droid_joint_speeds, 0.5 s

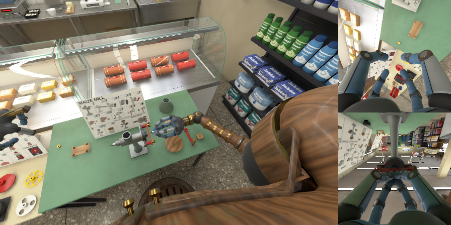R joints 96 40 -121 103 127 -64 -144, 458 -67 189, -1 100 -1, -71 0 71, 5, tips 0 -12 179, 12 -1 177, -1 13 177, -13 1 178. L joints 89 70 -79 131 -122 100 -83, 564 518 384, 37 21 -91, -35 -87 -34, 56, tips 0 38 179, 38 0 179, 0 -38 179, -38 0 179. Torso joints 468. Base. Camera 101 -23 901, 53 -19 -82, -34 -94 0

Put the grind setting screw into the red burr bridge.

[-0.15, -0.01, 0.10, -0.05, -0.02, -0.08, 0.03, 1.00, 0.000, 0.000, 0.000, 0.002, 0.001, 0.002, 0.000, 0.000, 0.000, 0.000, 0.000, 0.000, 0.00, 0.00, 0.00, 0.00, 0.00, 0.00, 0.00, 0.71, 0.000, 0.000, 0.000, 0.000, 0.000, 0.000, 0.000, 0.000, 0.000, 0.000, 0.000, 0.000, 0.000, 0.000, 0.000, 0.000]
